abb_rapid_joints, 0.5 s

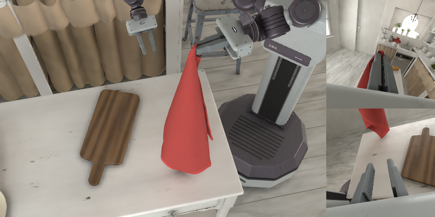R joints 50 113 -69 109 -13 49 -111, 389 -440 998, 54 70 -47, 79 -62 0, 29. L joints 142 11 -98 91 -37 -22 -32, 598 -148 1413, 82 -57 -3, -57 -82 0, 2. Torso joints 639. Camera 1166 153 2175, -43 -30 -85, -55 83 -1
T_ROB_R: MoveAbsJ [50.2,113.0,-69.1,108.7,-13.3,49.2,-111.1], vmax, fine, tool0;
T_ROB_R: g_MoveTo 29.5;
T_ROB_L: MoveAbsJ [141.5,11.3,-98.0,91.2,-37.4,-22.4,-32.4], vmax, fine, tool0;
T_ROB_L: g_MoveTo 2.3;
Set_torso [638.8];

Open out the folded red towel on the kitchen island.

T_ROB_L: MoveAbsJ [141.5,11.3,-98.0,91.2,-37.3,-22.5,-32.6], vmax, fine, tool0;
T_ROB_L: g_MoveTo 0.0;
